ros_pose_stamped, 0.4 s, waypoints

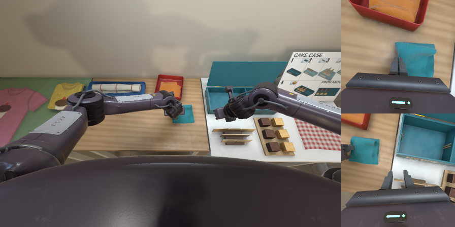R 433 -253 161, 37 0 -93, 24 -97 9, 30. L 513 -25 30, 43 -3 -90, 5 -100 6, 2. Base. Head 0 62. Camera 120 -2 755, 47 0 -88, 0 -100 0
right_pose: {position: {x: 0.4328, y: -0.2529, z: 0.1606}, orientation: {x: 0.974, y: 0.125, z: 0.187, w: 0.023}}
right_gripper: {position: 0.0297}
left_pose: {position: {x: 0.5125, y: -0.0247, z: 0.0304}, orientation: {x: 0.975, y: 0.029, z: 0.220, w: 0.023}}
left_gripper: {position: 0.0019}
base: {forward: 0.0000, left: 0.0000, turn_left: 0.000}
head: {pan: 0.000, tilt: 1.082}

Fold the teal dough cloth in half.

right_pose: {position: {x: 0.4331, y: -0.2532, z: 0.1603}, orientation: {x: 0.974, y: 0.125, z: 0.187, w: 0.023}}
left_pose: {position: {x: 0.5126, y: -0.0257, z: 0.0219}, orientation: {x: 0.975, y: 0.027, z: 0.218, w: 0.020}}
head: {pan: -0.001, tilt: 1.081}
